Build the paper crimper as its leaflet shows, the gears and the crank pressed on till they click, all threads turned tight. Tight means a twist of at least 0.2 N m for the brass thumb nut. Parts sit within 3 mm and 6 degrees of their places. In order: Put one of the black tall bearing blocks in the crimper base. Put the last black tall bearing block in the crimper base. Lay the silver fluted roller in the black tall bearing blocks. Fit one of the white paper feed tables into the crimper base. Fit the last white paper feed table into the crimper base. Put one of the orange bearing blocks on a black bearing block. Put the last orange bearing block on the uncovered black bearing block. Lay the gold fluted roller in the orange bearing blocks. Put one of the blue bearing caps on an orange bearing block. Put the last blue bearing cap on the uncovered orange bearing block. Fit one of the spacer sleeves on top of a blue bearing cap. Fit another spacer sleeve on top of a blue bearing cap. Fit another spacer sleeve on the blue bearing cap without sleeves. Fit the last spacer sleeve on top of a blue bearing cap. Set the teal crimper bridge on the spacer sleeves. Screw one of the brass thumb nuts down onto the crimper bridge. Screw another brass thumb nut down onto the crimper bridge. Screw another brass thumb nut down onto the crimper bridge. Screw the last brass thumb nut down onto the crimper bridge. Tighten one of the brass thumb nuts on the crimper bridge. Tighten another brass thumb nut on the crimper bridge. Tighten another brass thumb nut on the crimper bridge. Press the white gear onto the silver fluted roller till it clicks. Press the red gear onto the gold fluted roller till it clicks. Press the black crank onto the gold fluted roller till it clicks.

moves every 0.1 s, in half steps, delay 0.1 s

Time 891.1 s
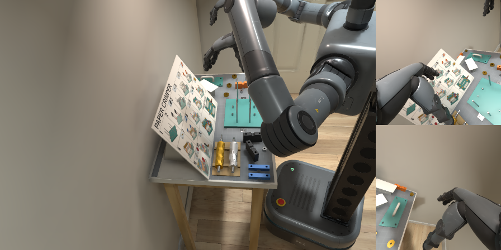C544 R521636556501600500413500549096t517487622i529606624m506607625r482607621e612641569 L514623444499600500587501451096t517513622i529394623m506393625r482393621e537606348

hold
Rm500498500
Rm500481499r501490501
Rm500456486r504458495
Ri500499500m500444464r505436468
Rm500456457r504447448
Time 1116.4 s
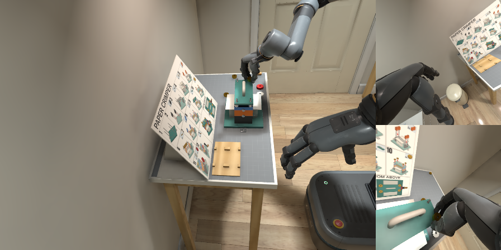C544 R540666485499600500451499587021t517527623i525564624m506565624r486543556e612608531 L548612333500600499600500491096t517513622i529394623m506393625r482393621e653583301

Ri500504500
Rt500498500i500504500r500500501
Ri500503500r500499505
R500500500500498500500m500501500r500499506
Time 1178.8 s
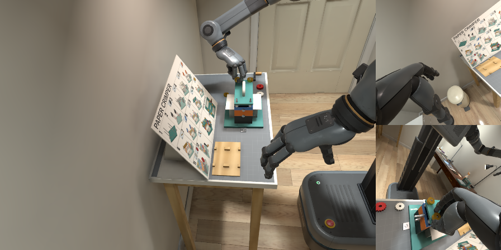C544 R527665487506599491549489414016t516530623i525563624m506563624r487540560e588588521 L538612334500600499600500491096t517513622i529394623m506393625r482393621e643583302

R506500495504604502500
R503500494512606503500
R503500494514606500500t503512497i500495499r500501498
R503500494512606499500
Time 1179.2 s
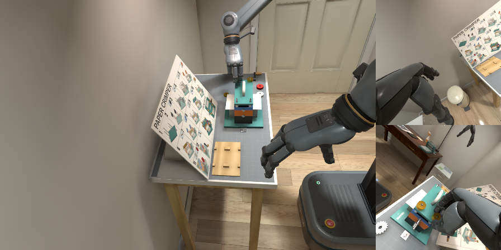C544 R527665487499600497474497404017t516530623i525563624m506563624r487542558e603578539 L538611334500600499600500491096t517513622i529394623m506393625r482393621e643583302

R501502494506604497500
R501502494502602498500
R502502496500582500500
R502502496500552500500
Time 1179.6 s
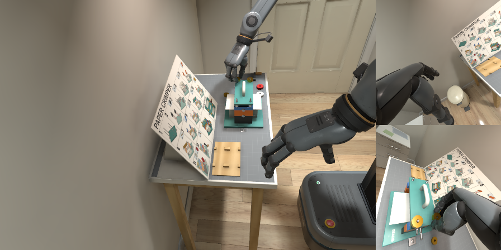C544 R527665486500600500417500445017t516529623i525563624m506563624r487542557e604562538 L538611334500600499600500491096t517513622i529394623m506393625r482393621e643583302

R502502496500532500500
R500502498500526500500
R497498494500524500500e487474475
R500498496502524500500e497492494
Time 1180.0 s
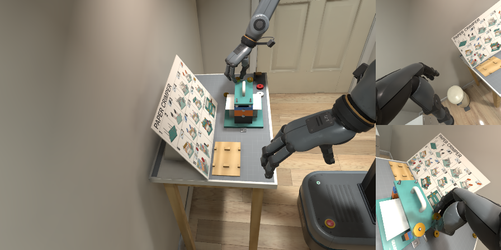C544 R527665486499600498406499465017t516529624i525562624m506562624r487542557e601554532 L538611334500600499600500491096t517513622i529394623m506393625r482393621e643583302

R502502498504524500500
R502502498502524500500e495498492
R500500496500534500500e495500494
R498500496500564500500e489512493
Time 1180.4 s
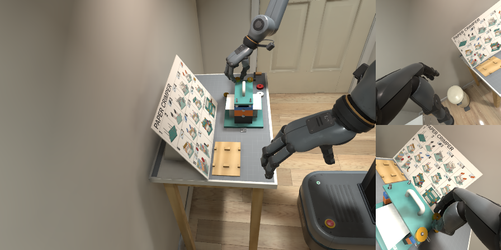C544 R527665486499600499401499486017t516529623i525563624m506563624r487542557e601554531 L538612333500600499600500491096t517513622i529394623m506393625r482393621e643583302

R496500496502590498500e481532496
R496500498499602492500t504514496m500497499r500501500e475552495
R498502498497604488500
R498502498497604490500
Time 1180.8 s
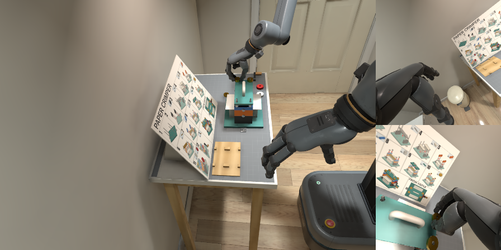C544 R527665486503600496416504555017t517529623i525563624m506562624r486543556e596562529 L539611334500600499600500491096t517513622i529394623m506393625r482393621e643583302

R498502498500604496500
R500502498502606500500
R500502498504606500500e456528434
R498502498508604499500
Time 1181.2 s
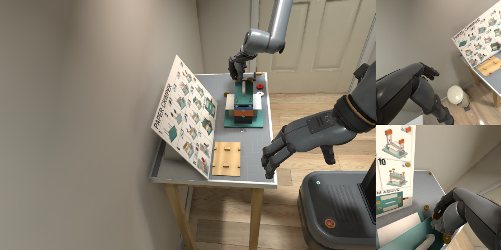C544 R527665486500600494470506595016t518530623i525563624m506562624r486543557e589566521 L539611333500600499600500491096t517513622i529394623m506393625r482393621e643583302

R500502496510592499500
R500502498508554499500
Rt501512497
R500500500
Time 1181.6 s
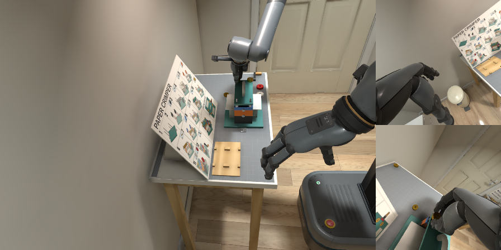C544 R527665486499600500523500597016t518530623i525564625m506563624r486543557e583572510 L538612333500600499600500491096t517513622i529394623m506393625r482393621e643583302

hold
Rt501508498i500496499m500497499
Rt500502500i500499500m500499500
Rt500499500i500501500m500501500
Rt500499500i500502500m500502500
Rt500498500i500502500m500503500
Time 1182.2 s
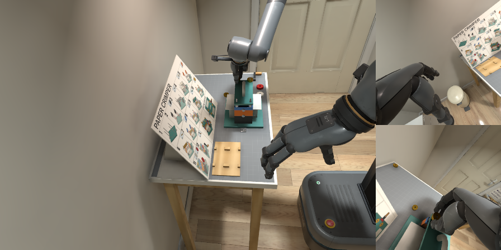C544 R527665486499600500523500597019t518529624i525565625m506564624r486543557e583572510 L538612333500600499600500491096t517513622i529394623m506393625r482393621e643583302

Rt500498500i500503500m500503500
Rt500496500i500504500m500504500
R500500500r500499502
Rr500499505
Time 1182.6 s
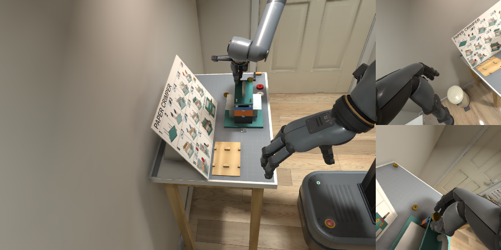C544 R527666486499600500523500597027t518525624i526569625m506568624r486543557e583572510 L538612333500600499600500491096t517513622i529394623m506393625r482393621e643583302

Rm500502500r500499505
R500498500496488500500t499499500r500499505
R498492504486448500500r500499505
R499488506480412498500r500499504e538458568
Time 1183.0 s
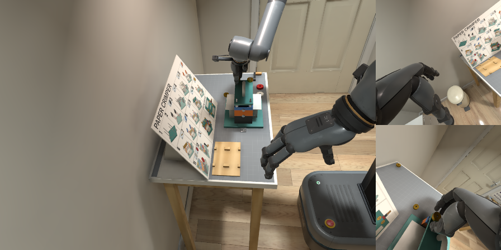C544 R527665486500600496506504600029t517524624i526570625m506570624r487541563e585570514 L538612333500600500600500491096t517513622i529394623m506393625r482393621e643583302

R500490504482398498500r500499503e544460570
R502494500488394497500e543474562
R500500498498394500500
R500502496505394508500r500500501e540488548
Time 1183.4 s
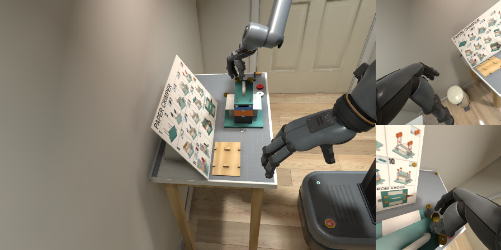C544 R527664486507599489443513581030t517524624i526570625m506570624r487540566e591564524 L539611334500600499600500491096t517513622i529394623m506393625r482393621e643583302

R502506496510394517500
R506506495508394521500
R508506499504394514500
R504504502500396504500
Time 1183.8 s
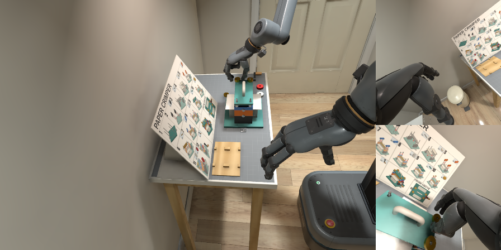C544 R527665485501600500401501517030t517524624i526570625m506570624r487540567e600564535 L538612333500600500600500491096t517513622i529394623m506393625r482393621e643583302

R500502502500396500500
R500500500498394500500
R498498500498394500500
R496494502496394502500e461480454
